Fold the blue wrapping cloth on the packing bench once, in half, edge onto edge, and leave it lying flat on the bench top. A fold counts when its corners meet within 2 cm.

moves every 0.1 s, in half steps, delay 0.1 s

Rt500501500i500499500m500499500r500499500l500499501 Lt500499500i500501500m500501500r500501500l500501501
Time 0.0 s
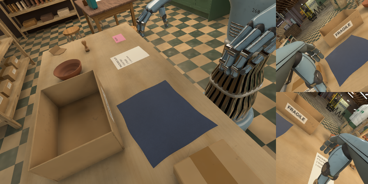C547 R508579426500600500408500461108t516523626i525655627m507655627r489656622l472656603e536562511 L562566330500600500592500539108t516477626i525345627m506345627r489344622l472344603e650567317

R493502487t500508502i500488500m500488500r500488500l501493503 L490502495t500492502i500512500m500512500r500512500l500507503
R485506468500498500500t500510502i500488500l500491503 L473508489500498500500t500490502i500512500l500509503
R477510453500496500500t500510500i500488500m500488500r500488500l500488501 L458512481500496500500t500490500i500512500m500512500r500512500l500512501
R474510447t500512500i500488500m500488500r500488500l500489499 L454514479t500488500i500512500m500512500r500512500l500511499
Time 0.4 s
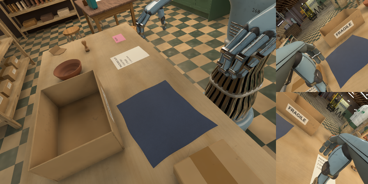C547 R505580420500600500409500459093t516533628i525642627m506643627r489643622l473645607e534563506 L557567327501600500591499541093t516467628i525358627m506357627r489357622l472355607e647566317

R472512443500498500500t500510500i500488500m500488500r500488500l500489499 L450516478500498502500t500490500i500512500m500512500r500512500l500511499
R471514436500496502500i500488500m500488500r500488500l500489500 L444520476500496502500i500512500m500512500r500512500l500511499
R468520428t500506499i500495500m500495500r500495500l500495500 L439526473t500494499i500505500m500505500r500505500l500505500
R467522420498498502500t500505499i500495500m500495500r500495500l500495500 L435530471498498502500t500495499i500505500m500505500r500505500l500504500
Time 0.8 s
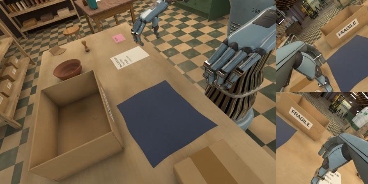C547 R498583406500600501410501457069t516542628i525628627m506628627r489629622l473631606e531565493 L545572322501600501590499543069t516458628i525372627m506372627r489371622l473369606e638568318

R467526412498496502500t500510500 L431536468498496502500t500490500
R468530408t500501500m500498500 L429542468t500499500m500502500l500502500
R470534406498496502500t500507501i500493500m500495500 L429548468500498502500t500493501i500507500m500505500
R474536407t500503500i500498500m500499500 L433554469500496502500t500497500i500502500m500501500
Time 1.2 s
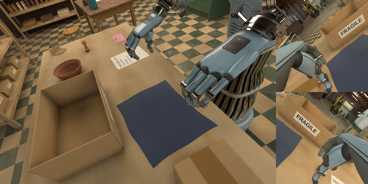C547 R491590386500600501411501455059t516549628i525624627m506625627r489626622l473628606e530568476 L530581315501600501590499544059t516451628i525376627m506375627r489374622l473371606e628573320

R480540409498498502500t500510500i500495500m500498500 L441560471t500490500i500505500m500502500
R488542412498496502500t500502499i500503500m500502500e516506425 L448562476498496502500t500498499i500497500m500498500
R493542421m500501500e518506432 L458564481m500499500
R498542429498498502500e521510438 L468562484498496502500
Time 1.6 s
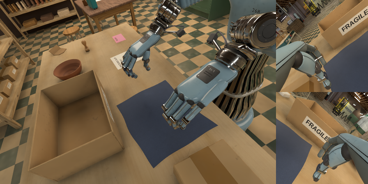C547 R487599367500600501412501453053t516554628i525623627m506624627r489626622l473628606e534569459 L518594310501600500588499547053t516446628i525377627m506375627r489374622l473371606e621578324

R503544438498496502500t500499500 L477562487t500501500
R508538445 L485556492500498502500
R511538453500498502500 L492552497500496502500
R513536459498496502500 L496548498500496502500
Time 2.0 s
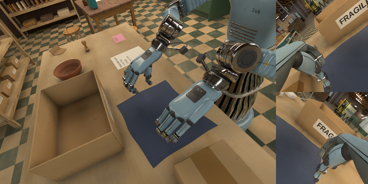C547 R489608355500600501413500451054t516554628i525624627m506624627r489626622l473628606e539571447 L514607308500600500587500549054t516446628i525376627m506375627r489374622l473371606e619584326

R509526473 L498532500
R505512490 L500514502
R502500500500500500500
hold
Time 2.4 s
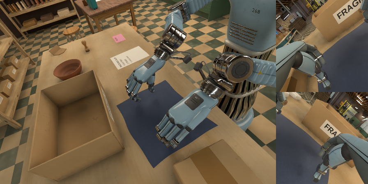C547 R490611351500600500413500450054t516554628i525624627m506624627r489626622l473628606e541573444 L514611307500600500587500550054t516446628i525376627m506375627r489374622l473371606e620587327

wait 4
L502498500
hold
hold
R500502500 L500500502
R500512500 L500512502
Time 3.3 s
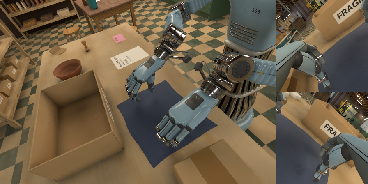C547 R490611351500600500413500450054t516554628i525624627m506624627r489626622l473628606e541573444 L514611307500600500587500550054t516446628i525376627m506375627r489374622l473371606e620587327

R500524502 L500524502
R500528502 L500528500
R502522500 L500522500
R502516500 L500516500
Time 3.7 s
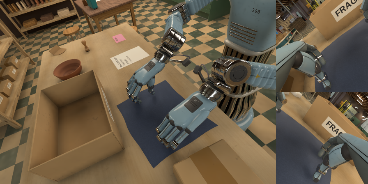C547 R489616351500600500413500450054t516554628i525624627m506624627r489626622l473628606e541576444 L514616308500600500587500550054t516446628i525376627m506375627r489374622l473371606e621589327

R502510500 L500510500
R502510500500502500500
R500510500 L500506500
hold
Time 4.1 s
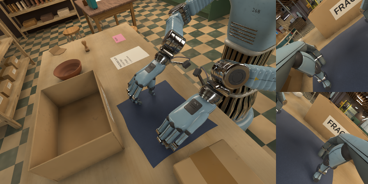C547 R490617351500600500413500451054t516554628i525624627m506625627r489626622l473628606e542576444 L514617308500600500587500550054t516447628i525376627m506375627r489374622l473371606e621590328

hold
R500508502t501505500i500495500m500495500r500495500l500495500 Lt500495500i500505500m500505500r500505500l500505500
R500506502 L500504500
Ri500495500m500495500r500495500l500495500 Li500505500m500505500r500505500l500505500
Rt500505499i500495500m500495500r500495500l500495500 Lt500495500i500505500m500505500r500505500l500505500
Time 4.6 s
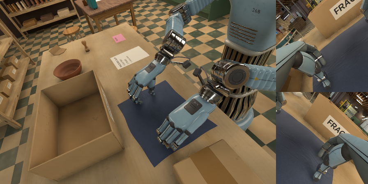C547 R490617351500600500413500450047t516556628i525620627m506620627r489622622l473624606e542576444 L514617308500600500587500550047t516444628i525380627m506380627r489378622l473376606e621590328

R500506500i500495500m500495500r500495500l500495500 Li500505500m500505500r500505500l500505500
Rt500505499i500495500m500495500r500495500l500495500 Lt500496499i500505500m500505500r500505500l500505500
Rt500505499i500495500m500495500r500495500l500495500 Lt500496499i500505500m500505500r500505500l500505500
Rt500505499i500495500m500495500r500495500l500495500 Lt500496499i500505500m500505500r500505500l500505500
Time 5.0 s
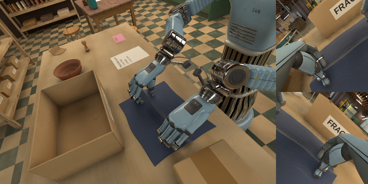C547 R490617351500600500413500451035t516563627i525615627m506614627r489615622l473617606e542576444 L514617307500600500587500550037t516440627i525386627m506386627r489385622l472382606e621590328

Rt500505500i500495500m500495500r500495500l500495500 Lt500495499i500505500m500505500r500505500l500505500
Rt500505501i500495500m500495500r500495500l500495500 Lt500495499i500505500m500505500r500505500l500505500
Rt500505500i500495500m500495500r500495500l500495500 Lt500495502i500505500m500505500r500505500l500505500
Rt500505499i500495500m500495500r500495500l500495500 Lt500495500i500505500m500505500r500505500l500505500
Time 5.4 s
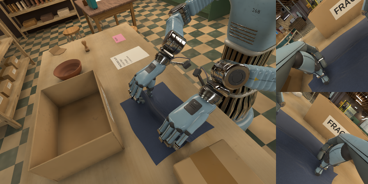C547 R490617351499600500413499451022t516570627i525609627m506608627r489609622l472610606e542576444 L514617307499600500587501550024t516432626i525392627m506392627r489391622l472389606e621590328

Rt500504499i500495500m500495500r500495500l500495500 Lt500495499i500505500m500505500r500505500l500505500
Ri500495501m500495500r500495500l500495500 L500504500i500505500m500505500r500505500l500505500
Ri500495501m500495500r500495500l500495500 Li500505500m500505500r500505500l500505500
Ri500495500m500495500r500495500l500495500 Lt500499499i500505500m500505500r500505500l500505500
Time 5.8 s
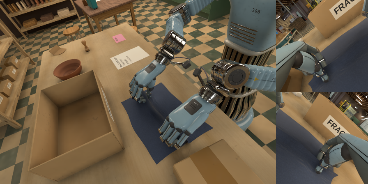C547 R490617351499600500413499451011t516575627i525603627m506602627r489603623l472604606e542576444 L514617308500600500587500550010t516425627i525398627m506399627r489397623l472395606e621590328

R498504500t500495501i500495499m500495500r500495500l500495500 L498502500t500498500i500505500m500505500r500505500l500505500
Rt500496502i500495500m500495500r500495500l500495500 L500500500t500495500i500505500m500505500r500505500l500505500
R500502502i500495500m500495500r500495500l500495500 L500498500i500505500m500505500r500505500l500505500
R500502502i500495500m500495500r500495500l500495500 Lt500499500i500505500m500505500r500505500l500505500
